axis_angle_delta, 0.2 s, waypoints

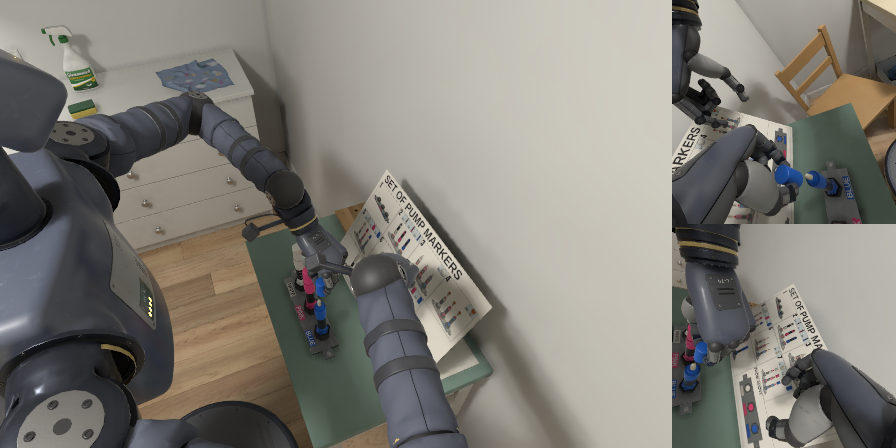R 485 -53 262, 0 0 -100, 71 71 0, 28, tips 15 17 124, 15 77 125, 7 43 74, -10 40 66, -21 39 59. L 409 59 196, 0 0 -100, -34 94 0, 10, tips 15 -28 124, 15 -61 125, 7 -45 63, -10 -41 56, -22 -41 51. Camera 243 -423 929, 26 63 -73, 91 -41 -3

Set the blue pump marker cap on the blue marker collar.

right position: 0.0 0.0 0.0; thumb: 0.0 0.0 0.0; index: 0.0 0.0 0.0; middle: 0.0 0.0 0.0; ring: 0.0 0.0 0.0; little: 0.0 0.0 -0.1
left position: -1.0 -0.5 -0.6; rotation: -0.30 0.95 -0.06 0.2; gripper: 0.0; thumb: 0.1 -1.6 -0.5; index: 0.2 1.6 -0.6; middle: 0.0 0.0 0.0; ring: 0.0 -0.1 -0.1; little: 0.1 0.1 0.0
